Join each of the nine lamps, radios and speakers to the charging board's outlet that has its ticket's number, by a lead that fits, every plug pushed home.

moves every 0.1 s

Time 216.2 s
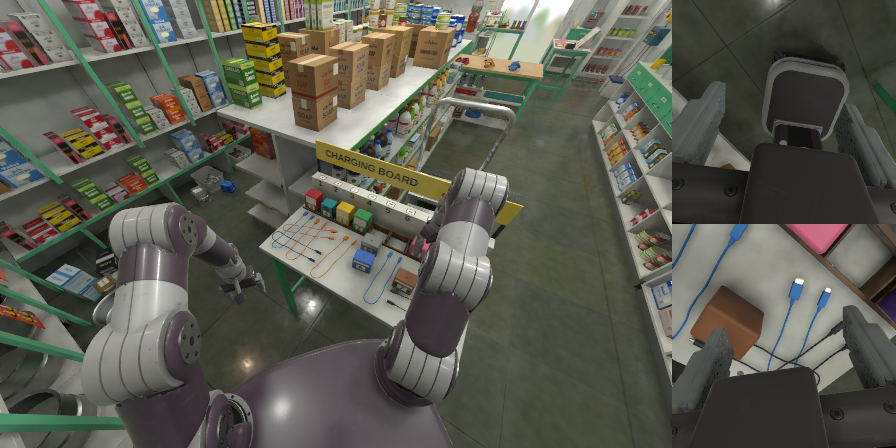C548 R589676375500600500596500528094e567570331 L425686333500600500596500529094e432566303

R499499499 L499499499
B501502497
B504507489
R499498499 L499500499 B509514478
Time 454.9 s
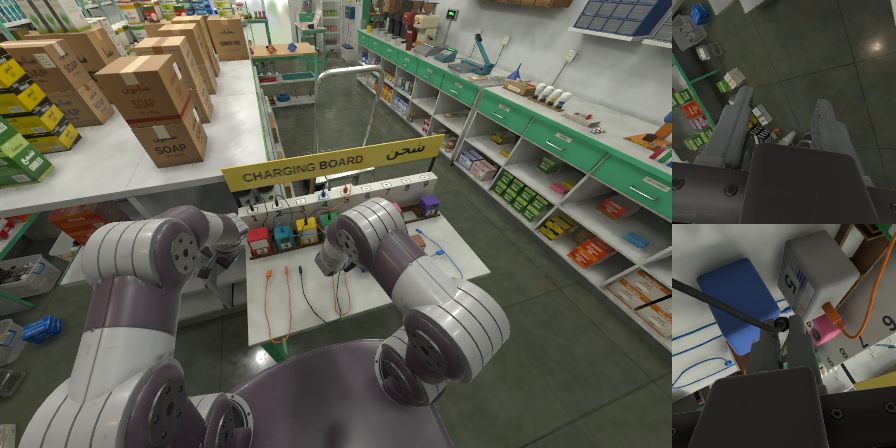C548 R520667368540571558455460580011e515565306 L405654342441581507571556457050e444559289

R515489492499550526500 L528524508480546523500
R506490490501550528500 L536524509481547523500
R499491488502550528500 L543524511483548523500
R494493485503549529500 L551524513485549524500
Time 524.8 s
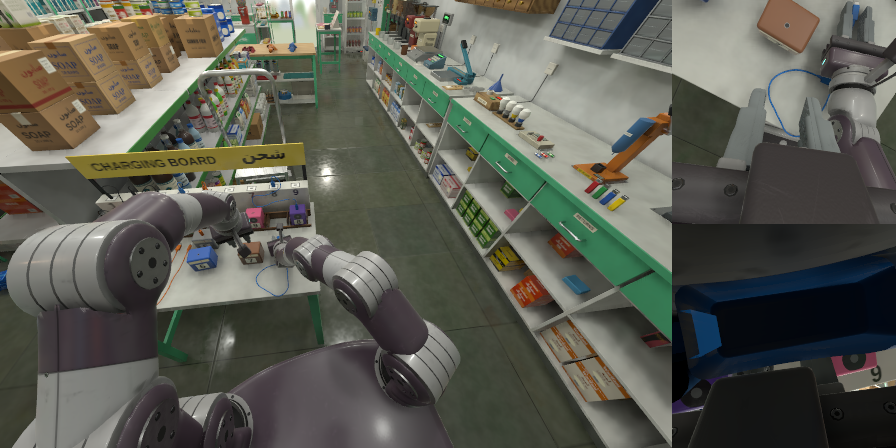C548 R437691403465550579408500460026e489611323 L428638355485594531590500544031e444548278

R501501500500500500475
hold
hold
hold
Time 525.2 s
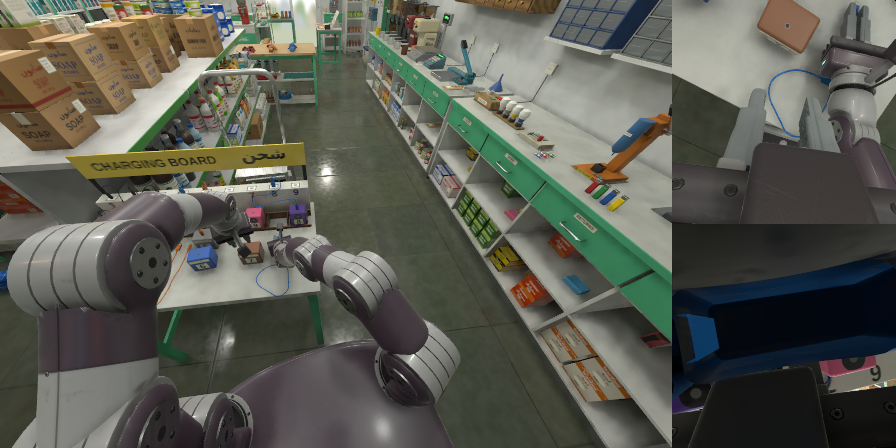C548 R437691403465549579409500460012e489611323 L428638355485594531590500544031e444548278

hold
hold
R502495499 L486500492500496500500
R502487497 L468501483499491500500
R501475495 L451501473499485499500
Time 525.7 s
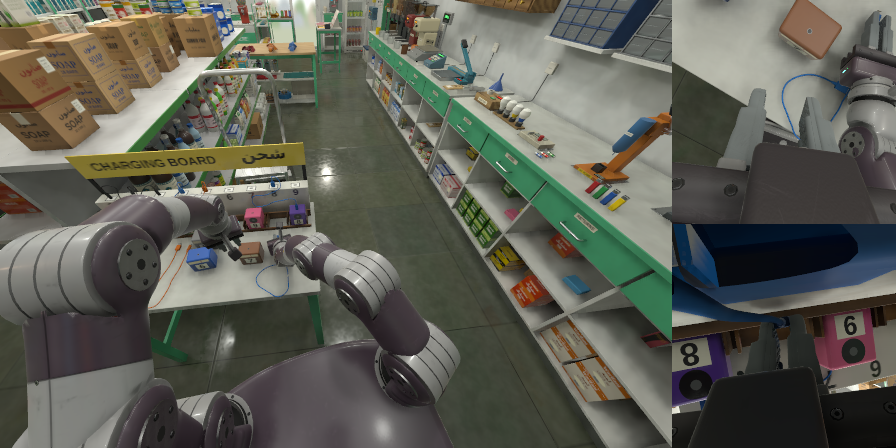C548 R438689403465550579408500460012e489609322 L421639351483594530587500549031e442547276

R501467492501500500500 L441501467499482499500
R501458492502500501500 L445501469499484500500
R501453492503500501500 L457501475498487500500
R502447492505500502500 L476500486498492500500
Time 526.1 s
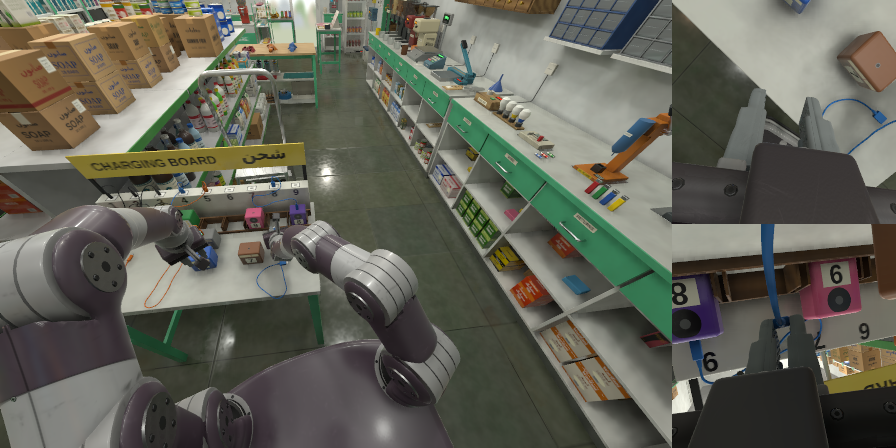C548 R438670399464546581409500459012e492594319 L398640339479595523573499569031e435547273

R502442491507500503500 L492499495
R503434489508501504500 L500498498500499501500
R503427487509501504500
R502423487509501504500
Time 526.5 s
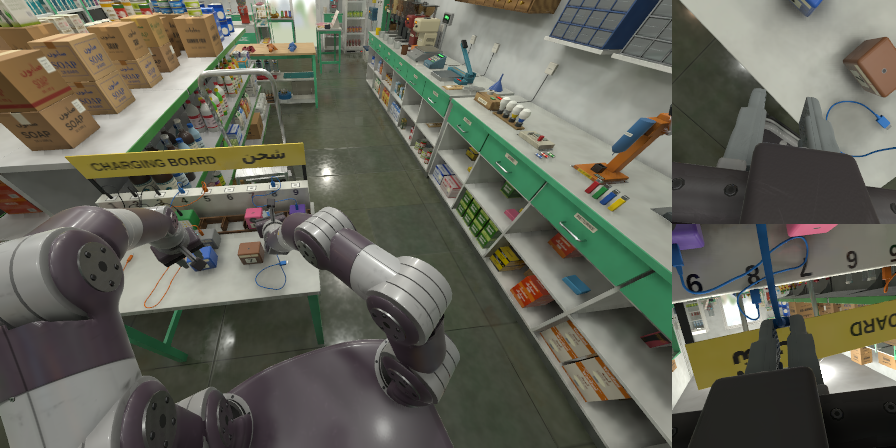C548 R439641394462534586409500459012e497577310 L397640338478595523572500570031e434547273

R502423487509500504500 L501499499500500501500
R502423488509500504500
R502422488509501504500 L501499500
R502422487510501504500
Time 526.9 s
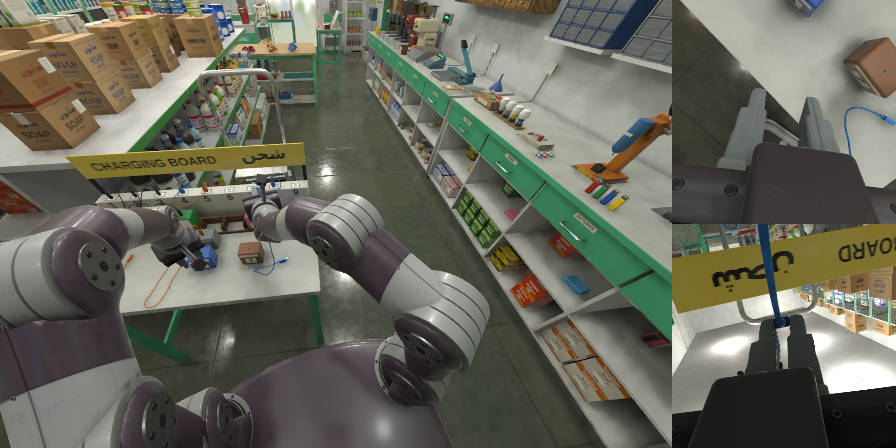C548 R439609388461520590408500460012e505560300 L397640339478595522572500570031e434547273

R502423486510500504500
R502427487509500504500
R503433488508500504500
R503443490507500503500
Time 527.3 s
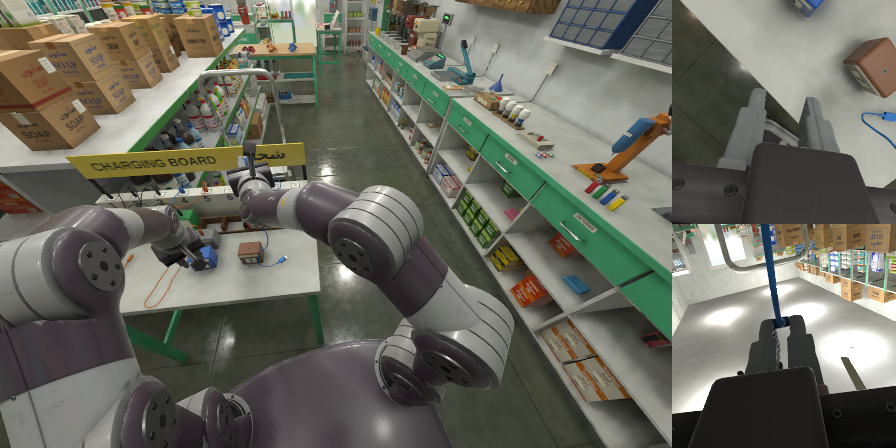C548 R440579383460507591408500460012e513550291 L397640339478595523572500570031e434547273

R502453492506500503500
R501465494504500502500
R501474496503500502500
R501482498503500501500
